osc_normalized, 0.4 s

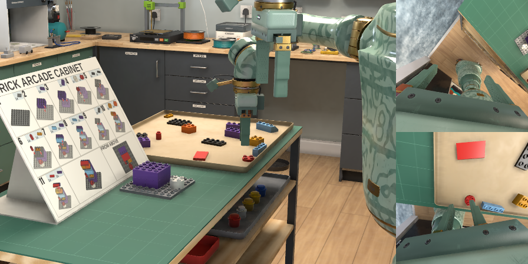R 367 -310 67, 0 0 -100, -14 -99 0, 35. L 446 216 307, 0 0 -100, 0 -100 0, 110. Base. Camera 725 1259 499, -15 -96 -25, -99 15 1

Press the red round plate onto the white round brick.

[-0.088, -0.107, -0.083, -0.011, -0.002, 0.040, 0.36, 0.000, 0.000, 0.000, 0.000, 0.000, 0.000, -1.00, 0.000, 0.000, 0.000]
